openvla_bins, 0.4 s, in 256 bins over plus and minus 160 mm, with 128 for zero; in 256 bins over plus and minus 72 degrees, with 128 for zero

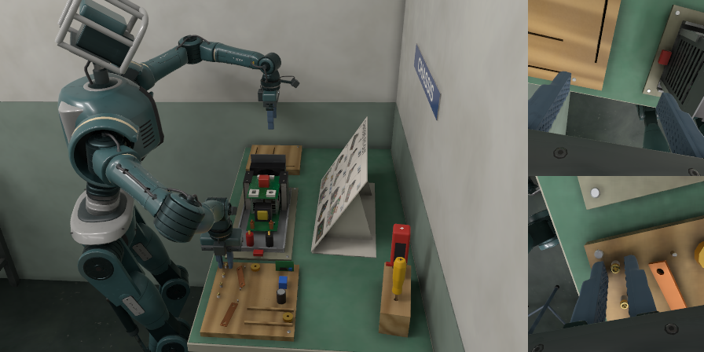R -110 251 1498, 6 79 61, 99 1 -12, 18. L 30 -198 1855, 5 86 51, -11 51 -85, 84. Base. Camera 995, -4 -86 -51

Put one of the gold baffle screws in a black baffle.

128 128 128 128 128 128 23 128 128 128 128 128 128 195 128 128 128
